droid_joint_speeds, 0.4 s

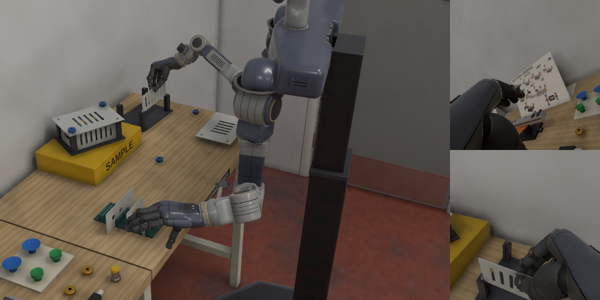R joints 44 32 -15 78 48 -74 -8, 578 -344 1002, 19 51 -84, 98 -17 12, 0, tips 15 40 124, 21 53 126, 5 52 125, -13 50 122, -27 49 109. L joints 73 4 25 115 72 -87 -59, 262 518 1077, 61 21 -77, -72 -26 -64, 96, tips 15 12 123, 21 -106 124, 4 -106 125, -13 -107 122, -28 -104 102. Torso joints 681. Base. Camera -155 1536 2009, 20 -82 -54, -97 -25 4

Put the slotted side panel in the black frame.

[0.02, -0.01, 0.03, -0.05, 0.08, 0.01, -0.05, 1.00, 0.000, 0.000, 0.000, 0.000, 0.000, 0.000, 0.000, 0.000, 0.000, 0.000, -0.003, -0.002, 0.000, 0.000, 0.000, 0.00, 0.00, 0.00, 0.00, 0.00, 0.00, 0.00, 0.00, 0.000, 0.000, 0.000, 0.000, 0.000, 0.000, 0.000, 0.000, 0.000, 0.000, 0.000, 0.000, 0.000, 0.000, 0.000, 0.000, 0.000, 0.000, 0.000]
